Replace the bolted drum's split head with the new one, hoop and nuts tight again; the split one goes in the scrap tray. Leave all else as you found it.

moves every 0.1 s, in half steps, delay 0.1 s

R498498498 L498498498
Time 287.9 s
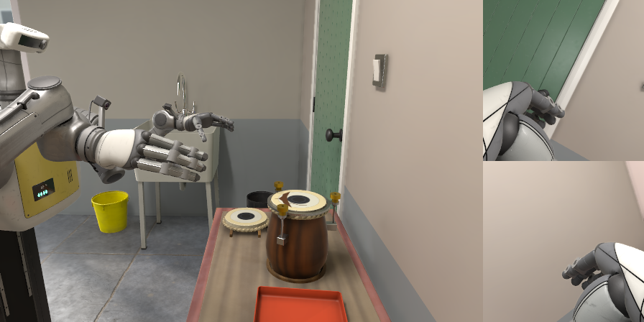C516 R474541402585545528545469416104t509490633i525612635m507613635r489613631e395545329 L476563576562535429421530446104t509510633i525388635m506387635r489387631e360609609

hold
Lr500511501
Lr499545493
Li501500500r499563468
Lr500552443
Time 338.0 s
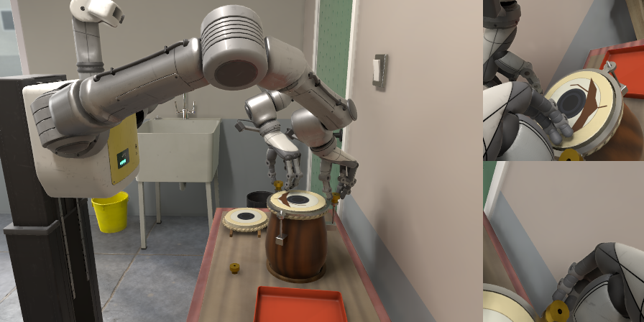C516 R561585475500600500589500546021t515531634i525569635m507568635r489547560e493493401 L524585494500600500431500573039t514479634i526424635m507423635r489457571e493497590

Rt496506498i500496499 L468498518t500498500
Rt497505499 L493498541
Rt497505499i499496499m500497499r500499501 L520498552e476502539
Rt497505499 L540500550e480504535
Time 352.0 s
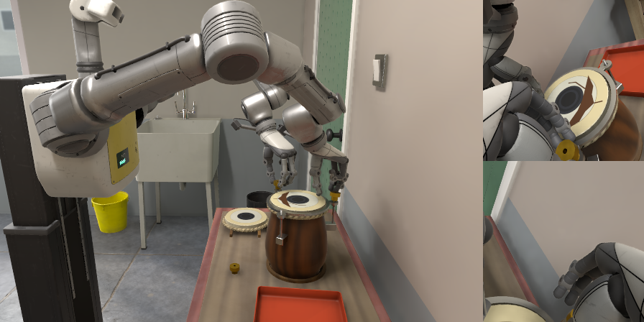C516 R558584482500600500589500546035t514525634i526576636m507576635r489544571e494493405 L524584499500600500431500573021t516468634i526432636m507430635r489453560e490494593

R536500449e500530470 Lt495490497
R523498439 Lt495490497
R505500441 Lt495490497
R493500461 Lt495490497
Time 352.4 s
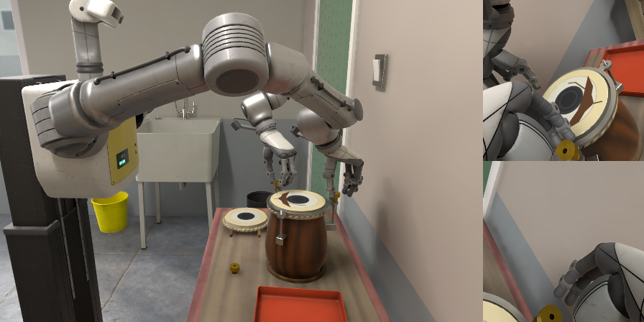C516 R565584472500600500589500546036t514524635i526576636m507576635r489544571e493497397 L524584499500600500431500572021t516468634i526432636m507430635r489453560e490495593

R492496483 Lt495489497
Lt495489497
Lt495489497
Lt495490497
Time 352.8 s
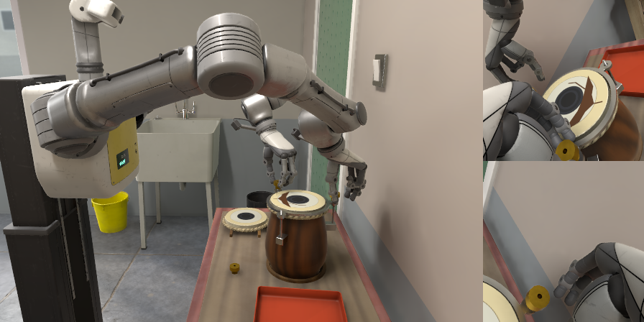C516 R564584469500600500589500546035t514525634i526576636m507576635r489544571e492497395 L525584499500600500431500572021t516468634i526432636m507430635r489453560e490495593

R489500513 Lt495487496i499506498m500504498
R475500541 Lt496487496
R473498547500502500500t501504500i500496500m500496500 Lt496486496i499507498m500505498
R485498526498506500500t501506500i500494500m500495500 Lt496484495m500506498
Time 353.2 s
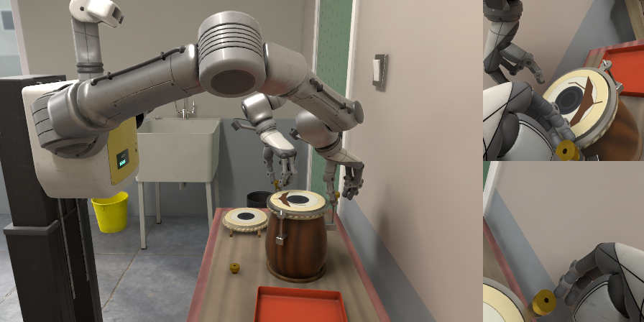C516 R561585474500600500589500546035t514525634i526576636m507576635r489544571e493494400 L524584499500600500431500572021t516468634i526432635m507431634r489453560e490495593

R495498505500508500500t501506500m500495500 Lt496483495i499508498
R498498496500508500500t501505500i500495500m500495500 Lt496484495
R498498496500502500500t500505498i499497499m500497499 L498498498500494500500t496484495
R498496498500490500500t501512496i499494498m500494497r500500497 L498496498500486500500t496485495
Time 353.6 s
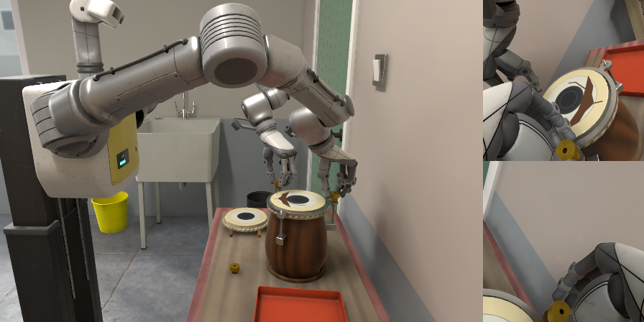C516 R560584476500600500591500541023t515531635i526570636m507571636r489544571e493492402 L525584499500600500431500572020t516467634i526432636m507430635r489453560e490495593

R498496498500478500500t501518494i498492497m500492496 L498496498500478500500t495486496m500506498
R498496498500470500500t501518495i499492498r500500497 L496496498500472500500t495486496i498507498
R498494498502476500500t501517495i499492498m499492497r500500497 L496494498500476500500t495487496
R496492498502488500500t501517495r500500497 L498492498502488500500t495487496
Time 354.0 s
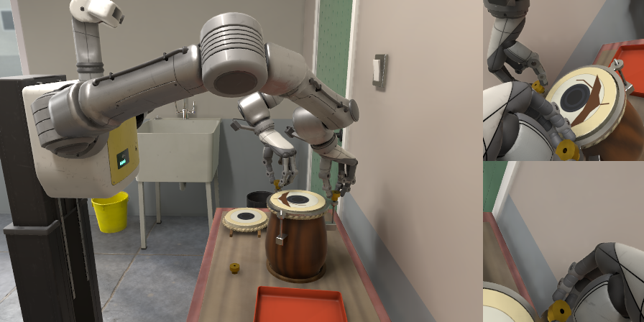C516 R560584476500600499583501556021t516533634i526570635m507570635r489544568e493499396 L524584499500600499420500559020t516467634i526432636m507430635r489453560e491494591

Rt501517495i499491497r500500497 L498494500t495487496m500505498
Rt501517495r500501497 Lt495487497i499507498
Rt501517495r500501497 L496498500500500498500t495487497
R498498500t501517495i498492498r500501497 L498498498t495487496
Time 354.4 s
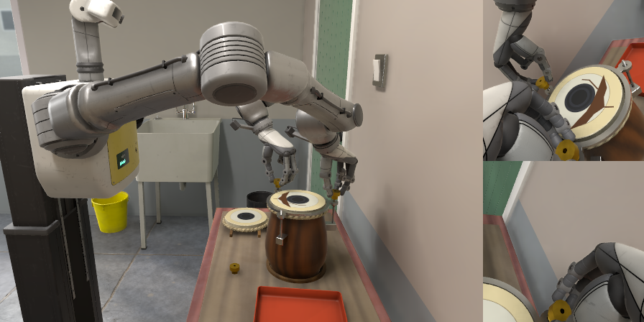C516 R560583476500600500581500558020t516533634i526569635m506570635r489544564e493500395 L524583499500600500418500557021t516468634i526432636m507430635r489453560e491493590

Rt500514496i498494499m500493498 Lt495488496m500505499
R498494500t500510497i499496499m501495498r500501498 L498496498t495490497i499505498m500504499
R498490500t500509497 L496490500t496490497
R496484498t499508497m500495498r500502499 L496484500t496490497
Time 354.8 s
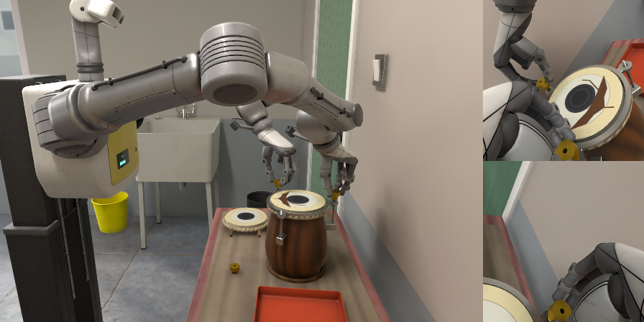C516 R560583476500600500581500558021t516533634i526570635m507571635r489545561e493500395 L525583499500600500418500557021t516468634i526432635m507430635r489453560e491493590

R496480498t499509498m500496499 L498480498t496489497i499506499
R496474500t499509498i499496499e498490504 L498474498t496487496i499507498m500505498
R498470500t499509498 L498470500t496487496
R498474500t500511497i499495499m500495498 L498474500t496487496
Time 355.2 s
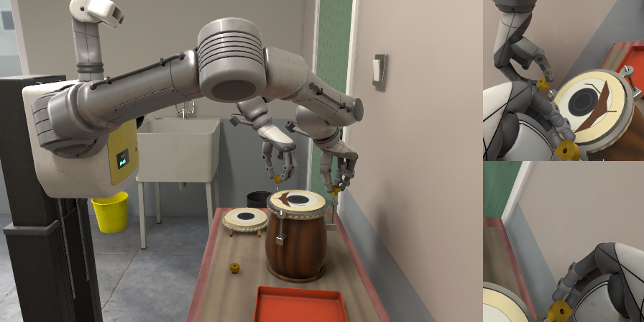C516 R560579476500600500581500558022t516532634i526570635m507571635r489547560e492496395 L524578499500600500418500557021t516468634i526432635m507430635r489453560e489490591

R496486500t500512497m499494498 Lt496488496
Rt500512496i499494498 Lt496488496
R498498498t500513497i499493498m500493498 Lt496487496
Rt500513497 Lt496487496
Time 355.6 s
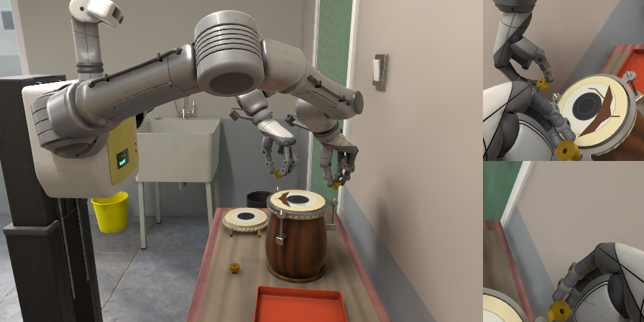C516 R560576476500600500581500558021t516533634i526570635m506570635r489547560e492496395 L525576499500600500418500557021t516468634i526432635m507430635r489453560e488489591

Rt499512497 Lt496487496
R494496499t499513496 L494496499t496487496
R481496492t499513496 L479496494500498500500t496487496
R462496484500502498500t499513496 L458498489500494500500t496487496e504488485
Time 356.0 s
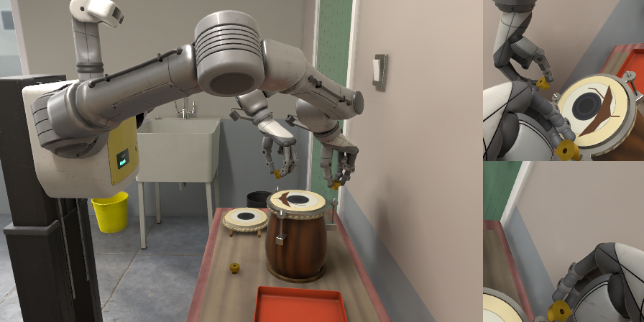C516 R560576475500600500581500558021t516532634i526569635m507570635r489547560e491495394 L524576499500600500417500556020t516468634i526432635m507430635r489453560e488489591

R435494475500504498500t499513496 L429498482500490500500t496487496e507484473
R413492466500504500500t499513496 L408500475500486500500t496487496m500506498e513484460
R403492461500504502500t499513496 L398510472502486500500t496487496
R399494460498504502500t499513496 L402524471502486500500t496487496
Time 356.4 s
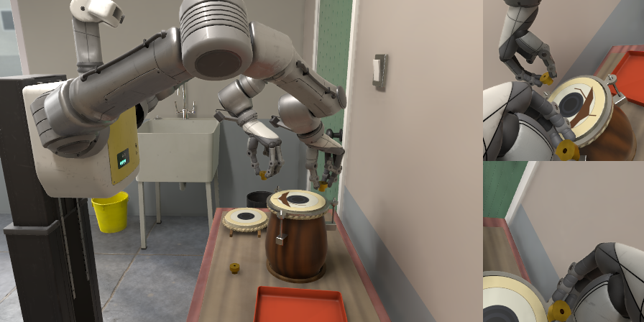C516 R545575470501600500583499556021t516532634i526569635m507570635r489547560e483485387 L508577495500600499413501549020t516468634i526432635m507430635r489453560e491485583

R399496460498504502500t499513496 L423554479500486502500t496487496
R399494460498506502500t499513496m499493497e453466461 L448584486500488502500t496487496
R401494459498506502500t499512497e451472461 L473600495500492500500t496487496
R399494462498504500500t499512497e451482457 L490606499500494500500t496487496
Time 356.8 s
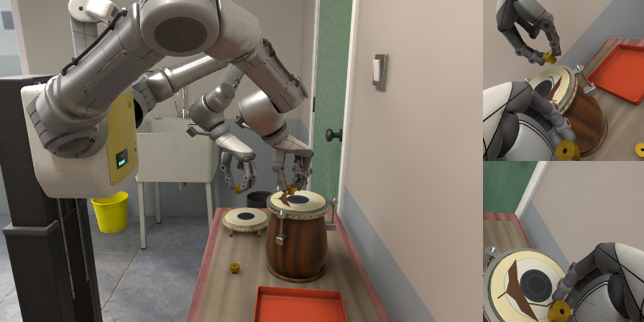C516 R524574460501600501585499553021t516532634i526569635m507570635r489547560e472477378 L494590490500600500409500541020t516468634i526432635m508430635r489453560e502497568

R397496462498504502500t499513497e450490453 L496606500500496500500t496487496
R397500462498504502500t499513497e452496455 L496606502500496500500t496487496
R403518463498506502500t499513497 L498608502502496498500t496487496
R416542468498506502500t499513496 L498606502502496498500t496487496
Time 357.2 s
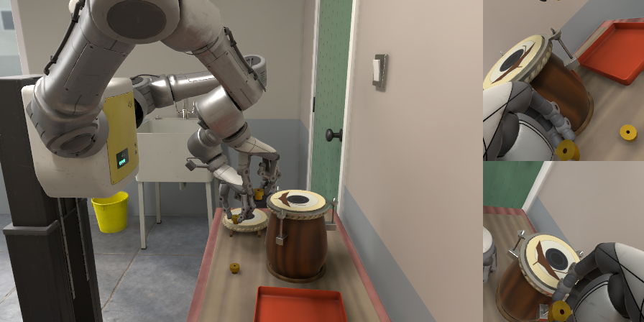C516 R502574452501600501587499550021t516532634i526569635m506570635r489547560e461477367 L493614490499600500407499538020t516468634i526432635m508430635r489453560e507519562

R443572478498504502500t499513496 L500592502500496500500t496487496
R471594491498504502500t499513496 L500574502500496500500t497490498i499505499m499504499
R488604499498504500500t499513496e570582514 L500550504t499497499i500502499m500501499
R494606501t498513497e566590516 L498530502t500501500i500499500m501500500
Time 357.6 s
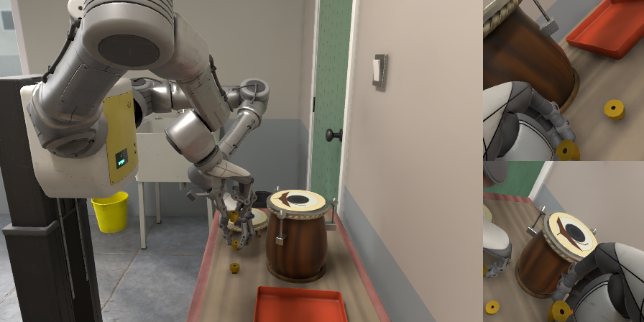C516 R492591448500600500589500547021t516532634i526569635m506570635r489547560e470491366 L493633490499600501406499535021t516468634i526432635m507430635r489453560e508534560

R494604503500502500500t498513497e558598513 L498512502500496498500m501499500
R496604502500504500500t498513497e550602512 L498500502500494500500i500499500m500499500
R498604500t498513496 L498486502t500501500i500499500m500498500
R500602500498504498500t498513496i499495499 L498478500t500503500i500497500m500497500
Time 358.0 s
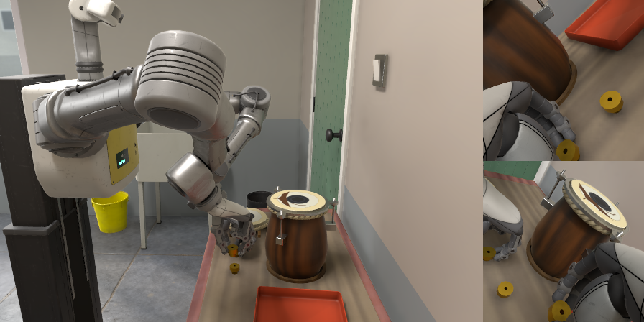C516 R492615448499600500589500545021t515532634i526569635m506570635r489547560e481513369 L493635490500600500405499533024t515470634i526430635m508429635r489453560e508536560

R498588500t498512496m500494498 L498482500t499507500i499491500m500493500r500502503
R496570500500502498500t498509498i500496499m500496499 Lt499508500i499491500m499493500r500503507
R498548500t499503499i500498499m500498499 Lt499505500r500503507
R500528502t500499500i500500499m500500499 Lr500501506
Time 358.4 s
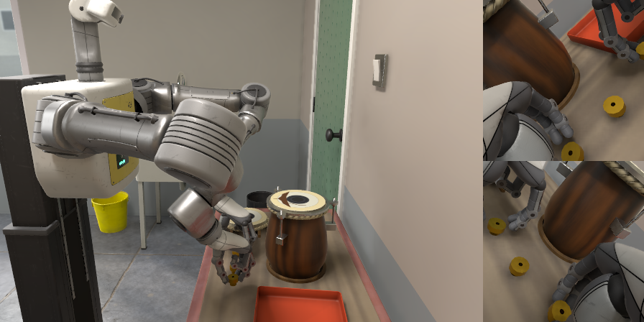C516 R492633448500600500590500543022t515532634i526569635m506570635r489547560e483529369 L493632490500600500405499533039t514477634i526422635m507421635r489456565e508534560

R498512502500504500500i500501500m500501500 Lr500500504
R498500502500506500500t500499500m500501500 Lr500500503
R498486500i500501500m500501500e506488503
R498476500t500497500i500503500m500503500
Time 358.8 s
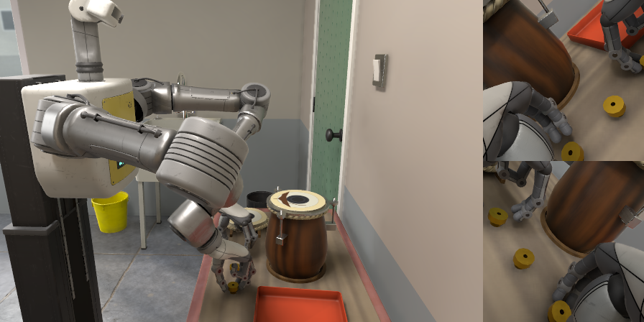C516 R492635448500600500591500541025t515530634i526571635m506572635r489547560e484530370 L493633490500600500405499533041t514478634i525421635m507420635r489456570e508534560

R498482502t499494500i500507500m500506500r500499503
Rt499492500i500508500m500508500r500497506
Rm500505500r500497507
Rr500498507
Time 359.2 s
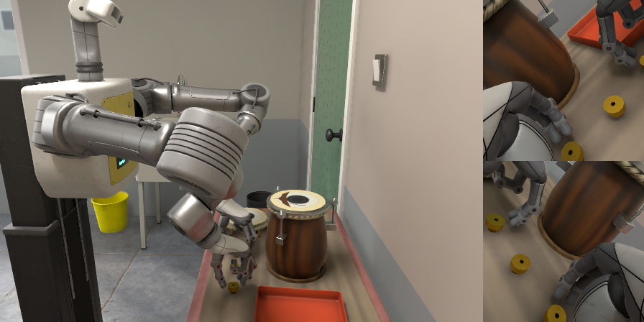C516 R492632448500600500591500541039t514523634i526578635m506579635r489545565e484528370 L493633490500600500405499533041t514478634i525421635m507420635r489456571e508534560

R498498500t500499500
Rr500500503
Rm501500500 L500498502
R498498502r500500501 L500498504
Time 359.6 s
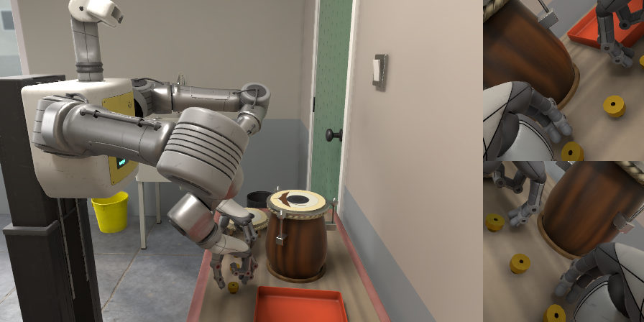C516 R492632448500600500591500541042t514521634i526579635m506579635r489544571e484528370 L494632490500600500406499533041t514478634i525421635m507420635r489456571e508534560

hold
hold
hold
R498480502 L498480500
R498460502500502502500i500501500m500501500 L498460502498498500500t500501500i500499500m500499500
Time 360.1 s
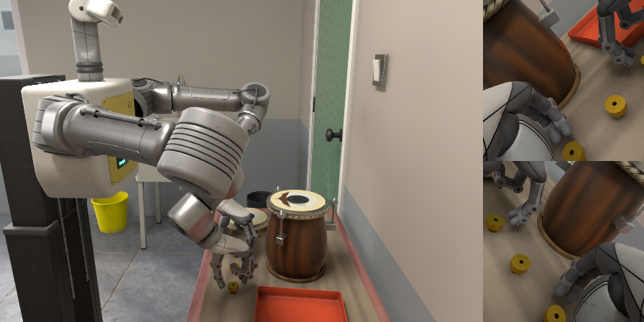C516 R492632448500600500591500541042t514521634i526579635m507579635r489543571e484527370 L494632491499600500405499533041t514478634i525421635m507420635r489456571e508533560

R498444500503512506500 L501444506495488505500e498454514
R500438500507524509500 L499438510493478511500e495450523
R502442500510530513500 L501438512491472513500e492458533
R502450502510532515500 L501446512490470515500
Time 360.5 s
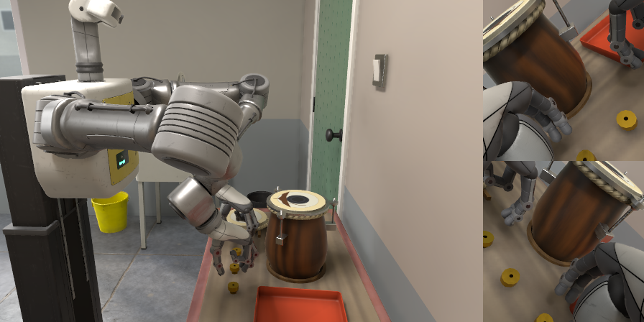C516 R492620448495600504596503529043t514521634i526580635m507580635r489543571e481517368 L494620492495600496403496522043t514479634i525420635m507420635r489456571e507523565

R500454502510532515500 L502450514490468515500
R500454500510532515500 L502452514490468515500
R500454500510532515500 L500450514490468515500
R500452500510532515500 L500450514490468515500
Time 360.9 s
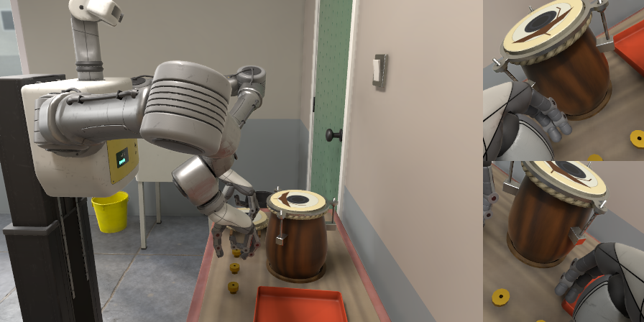C516 R492610448486598514599513506043t514521634i526580635m507580635r489543571e478510366 L494609494486598486401485499043t514479634i525420635m507420635r489456571e505517574

R500454500510532515500 L500450514490468515500
R500454500510532515500e481468492 L500450514490468517500
R498454498510532515500 L502450514490468517500
R500454498510532515500 L502450514490468515500
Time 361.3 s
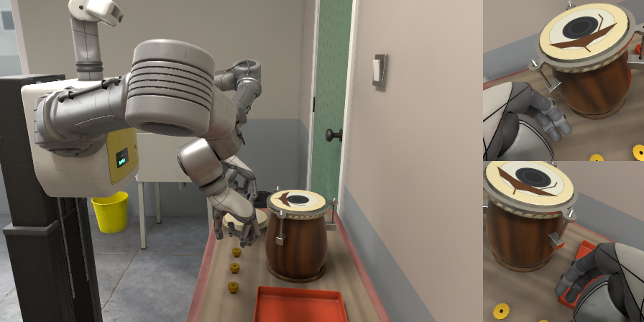C516 R492600448480595525595524483043t514521634i526580635m507580635r489543571e473504363 L494598497479594474407473476043t514479634i525420635m507420635r489456571e501512582

R500454500510532515500 L502452514490470515500
R500456498510534515500 L504456514490470515500
R504458500510534515500 L512462515490468515500
R510462499510532515500 L520466514490468515500
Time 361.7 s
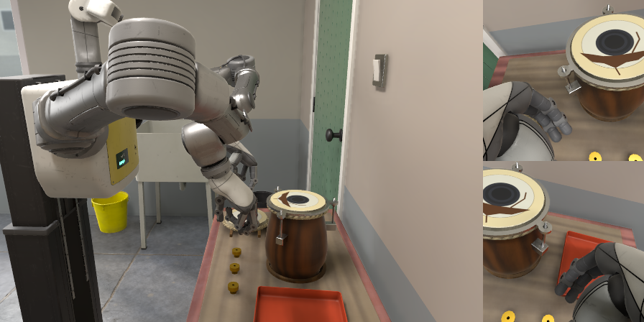C516 R492590448478590538585537462043t514521634i526580635m507580635r489543571e468500361 L495588499476589461418460458043t514479634i525420635m507419635r489456571e496509590

R518468498510532515500 L528474515490468515500e481496530
R524474497512532515500 L538480514490468515500e483502530
R532480498512532515500 L548486514488468516500e483508530
R542486497510532515500 L554490514488468516500
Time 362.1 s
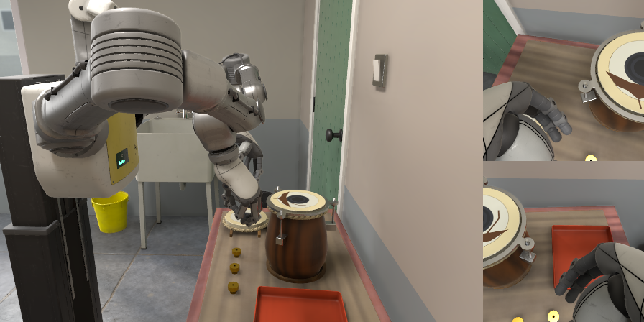C516 R497583448479584550569549447043t514521634i526580635m507580635r489543571e466499359 L503583501477583449436447444043t514479634i525420635m507419635r489456571e492509597

R548492498510532515500 L558494515490468515500
R552496498510532515500e513508507 L558496513490470515500
R554496496510532515500 L558496511489468513500
R552494496510534515500 L558494513489468513500
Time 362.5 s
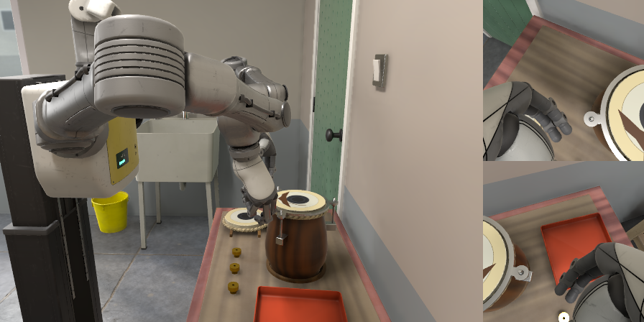C516 R508582448483577561548561436043t514521634i526580635m507580635r489543571e468500360 L516581504481576437458436436043t514479634i525420635m507419635r489456571e491512600

R552494496512534513500 L558494513490468515500
R552494498512532513500 L556494512490468515500
R552496498510532513500 L554498510489468513500
R552496498510532513500 L551500508489472511500
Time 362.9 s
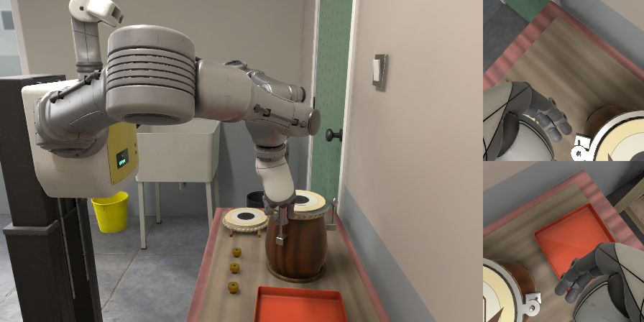C516 R521580448491571570524570433043t514521634i526580635m507580635r489543571e471504362 L529580506489569428482428433043t514479634i525420635m507419635r489456571e491516601

R550496498510532513500 L538510496493478509500
R544498501510530513500e522510520 L522520481497486506500
R534510512507522509500e525512521 L509524475498492502500
R523520522505514505500 L501522476
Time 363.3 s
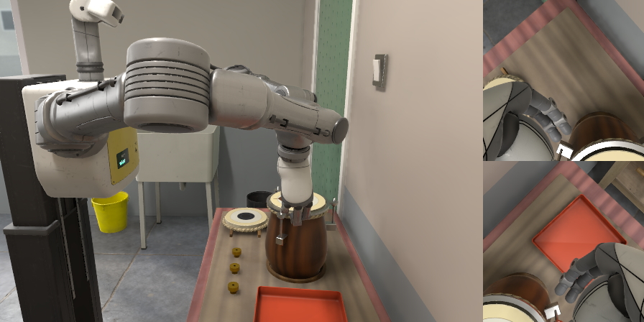C516 R532580448501565576501576435043t514521634i526580635m507580635r489543571e476506365 L537583504495565424496424435043t514479634i525420635m507419635r489456571e494520597

R511524527502508502500 L496514486
R503522526
R498514516 L496498500
hold
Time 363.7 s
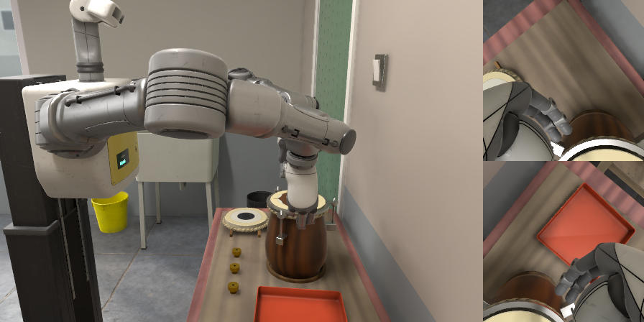C516 R535586453503564576496577436043t514521634i526580635m507580635r489543571e480509368 L537586501496565424497424435043t514479634i525420635m507419635r489456571e495521596

R496498500
hold
R498498502 L498498498
R499498508 L497498492
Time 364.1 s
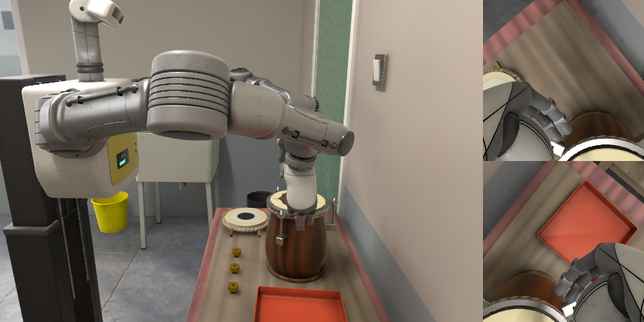C516 R535586453504564576497577436043t514521634i526580635m507580635r489543571e480509369 L537586501496565424497424435043t514479634i525420635m507419635r489456571e495521596

R498498514 L498498486
R498498516 L498498482
R500498516 L498498484
R500496514 L496498486
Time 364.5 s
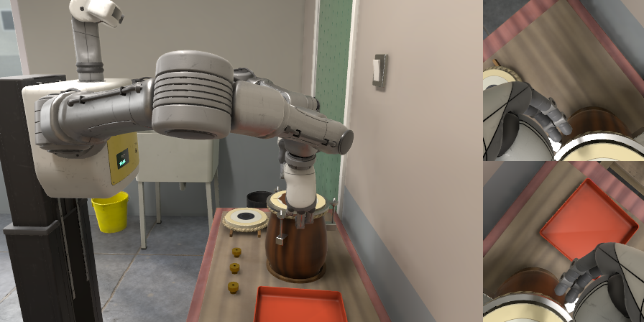C516 R535586456504564576497577436043t514521634i526580635m507580635r489543571e481509371 L537586498496565424497424435043t514479634i525420635m507419635r489456571e497521593

R497498512 L497498488
R497498510 L497498490
R497496508 L497496492e503496494
R499492508 L497492492i500501500m500502500
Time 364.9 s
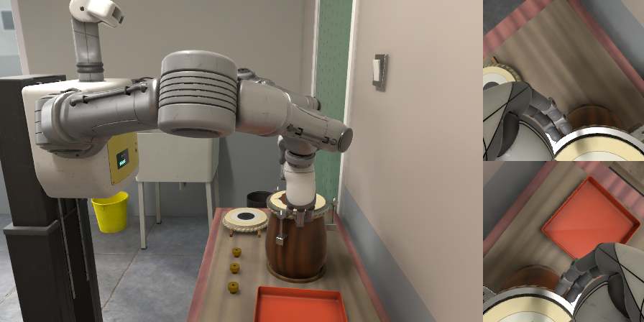C516 R535585458504565576497576435044t514521634i526581635m507582635r489543571e482509372 L537585496496565424497424435044t514479634i526419635m507418635r489456571e497520592

R499486506m499497501 L497484492
R499480506i499497500 L497480494i500503500m500504500
R497474506m499495500 L498474496i500504500m500506500
R496466504i499495500m500494499 L498466496
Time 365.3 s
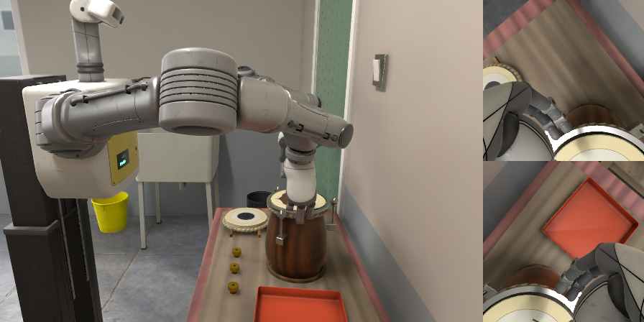C516 R535583458504565576496576435046t514521634i526583635m506584636r489543571e482507372 L537583496496565424497424435047t514479634i526417636m507416636r489456571e497518592

R496460504m500493499 L498458496i499505499m499507499
R497460506i499495500 L495460495i499505499m499507499
R497466506i499495500m500494499 L495466495i499505499
R499478506i500495500m500494499 L497478494i500505500m500507499
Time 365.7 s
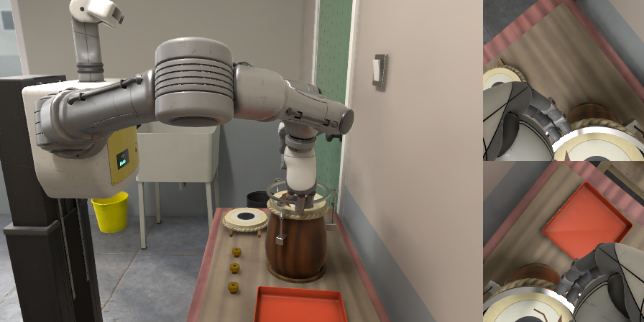C516 R535575458504565576497576435045t514521634i525582636m506582636r489543571e480504371 L537575496496565424497424435045t514479634i525418635m506418636r489456571e496515592

Ri500494500m500493499
Ri500494499m500493498
Li500505499
hold
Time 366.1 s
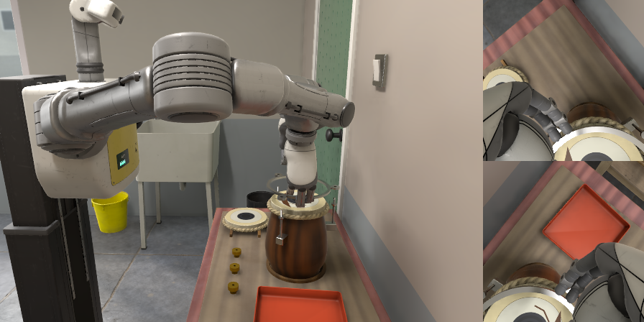C516 R535574458504565576496576435043t514521634i526581636m507580635r489543571e480504371 L537574496496565425497424435044t514479634i526419636m507419636r489456571e496514592

hold
Li499505499m500506498
R495498511 L494498497
R488498521e510496513 L489498507m500506499
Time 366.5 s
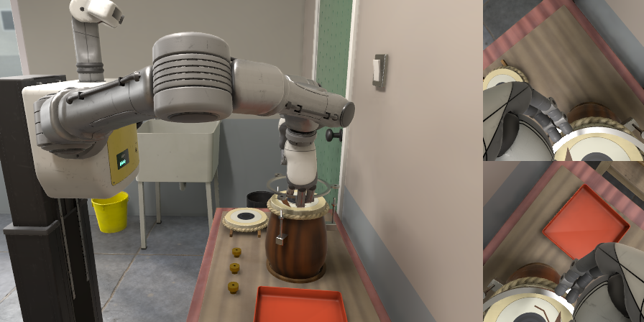C516 R535574458504565576496576435042t514521634i526580635m507580635r489543571e480504372 L537574496496565425497424435043t514479634i526420635m507420635r489456571e496514592

R482496536 L482498522
R472496554m501495500 L472496539
R466498568 L464496555i500504500
R461496581 L459496565m500505500
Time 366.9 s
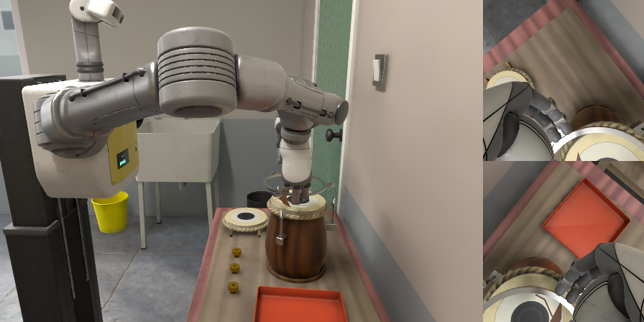C516 R531574465504565576496576435043t514521634i526580635m507580635r489543571e483502376 L533574503496565424497424435043t514479634i526420635m507420635r489456571e491514601

R458496586i499495499 L456498572
R456496588 L456498574i499504500
R456498586m499495499e531490561 L454498572e441494559
R456498586e530488565 L454498570e436492558
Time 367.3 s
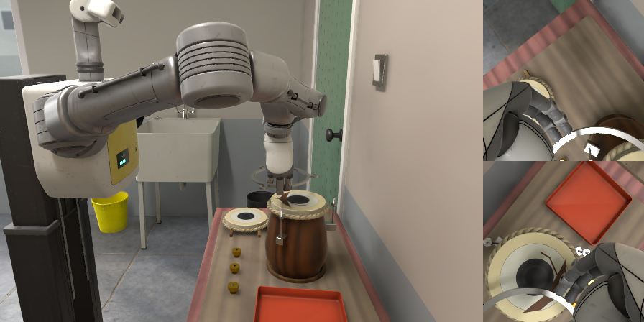C516 R523574482504565576496576435042t514521634i526580635m508580635r489543571e489499387 L525574520497565424497424435043t514479634i526420636m507419636r489456571e478512615

R456496586e528492567 L454498570e434494554
R456496586e526494569 L456498572e429496551
R456498586e525494572 L456498572e427494547
R455498584i499496500e523494576 L454498570e425492543
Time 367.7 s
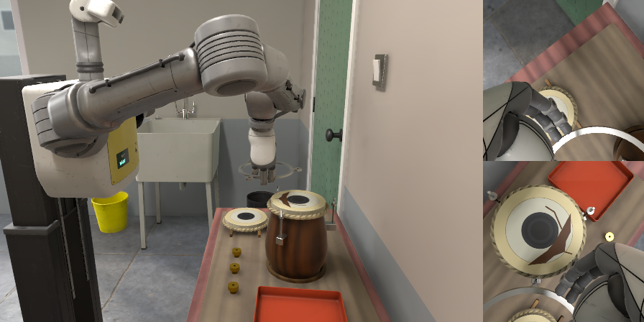C516 R514574499504565576496576435042t514521634i525580635m507580635r489543571e494496402 L516574537497565424497424435043t514479634i525419636m507419636r489456571e461510627

R455498584e519496576 L454498570m500506499e422490539
R455502584e517500579 L456504570i500505499e421490533
R459514579e515508579 L459516563
R466538566i500495499e516520571 L464538551
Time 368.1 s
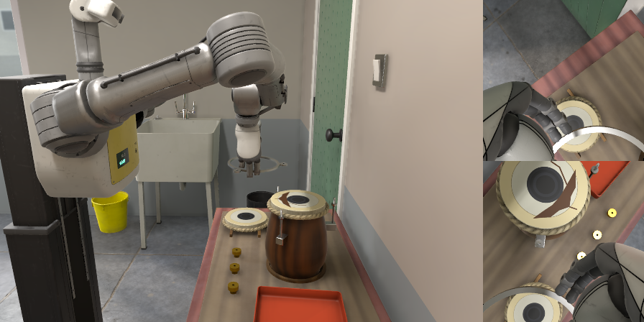C516 R505575516504565575497576435043t514521634i525581636m507580635r489543571e497494418 L507575554497565424497424435043t514479634i526420636m507420635r489456571e444508634

R476560549e517534558 L474560535
R487576528e517546542 L486576514498500500500
R493584513e517554528 L494586499
R497586506e516556520 L497586492
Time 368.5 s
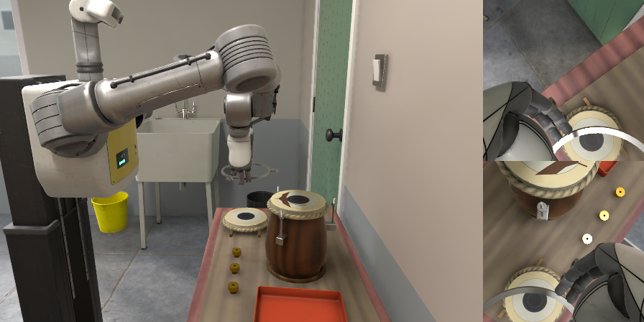C516 R501589524504566575497576435043t514521634i526580635m507581635r489543571e501502427 L503588562496565424497424435043t514479634i526420635m507420635r489456571e441511636

R496586504e514560520 L495586491i499504499
R496588504e513562521 L495588491
R497584506e509558525 L495586493
R498578504 L495578491
